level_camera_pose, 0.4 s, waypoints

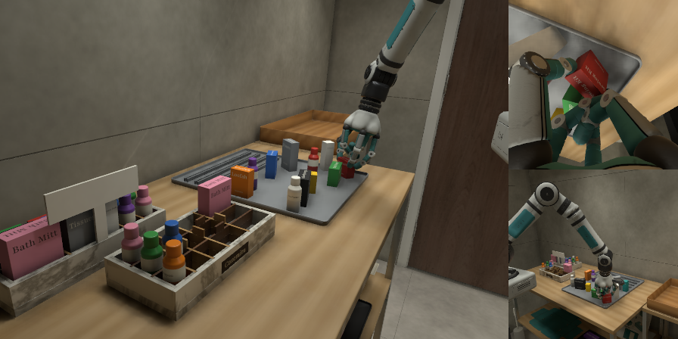R 295 299 990, -23 97 -11, 41 0 -91, 43, tips 0 -47 146, -20 7 93, 12 18 149, -12 17 149, 14 5 120. Base. Camera 354, 1 32 95, 100 -5 0
R574575498477597489541500409043t500500500i500500500m500500500r500500500l500500500 B500500500

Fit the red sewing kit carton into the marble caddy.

R574572498477597489541500409028t500507498i500500501m499498499r502496498l504501495
